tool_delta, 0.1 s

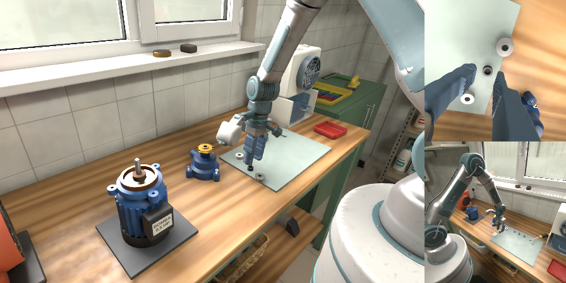R 140 485 714, -7 100 -6, -73 -9 -68, 34. Base. Camera 539, 2 50 86, 100 -3 0

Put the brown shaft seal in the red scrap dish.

R499518453503500500500 B500500500
